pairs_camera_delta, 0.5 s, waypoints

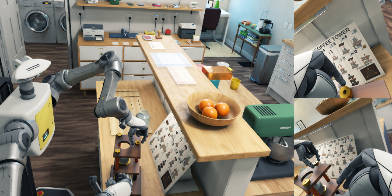R -122 318 1021, -32 -1 95, 95 -9 31, 19, tips 16 33 134, 25 69 135, 6 68 135, -11 69 131. L -44 210 1240, -8 86 50, -93 11 -35, 17, tips 15 -27 134, 17 -75 136, 7 -47 80, -11 -44 71. Base. Camera 1888, 8 -86 -50

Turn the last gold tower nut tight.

R: position x=+0 y=-1 z=+1 rotation rx=-0.1 ry=+0.0 rz=+0.0 grip=+1 thumb thumb_x=+0 thumb_y=+0 thumb_z=+0 index index_x=+0 index_y=+0 index_z=+0 middle middle_x=+0 middle_y=+0 middle_z=+0 ring ring_x=+0 ring_y=+0 ring_z=+0 | L: position x=+0 y=-1 z=+1 rotation rx=+0.8 ry=-1.0 rz=-0.5 grip=-5 thumb thumb_x=+1 thumb_y=-4 thumb_z=+0 index index_x=+0 index_y=+5 index_z=+0 middle middle_x=+0 middle_y=-1 middle_z=+0 ring ring_x=+0 ring_y=+0 ring_z=+0 | base forward=+0 left=+0 turn_left=+0.0
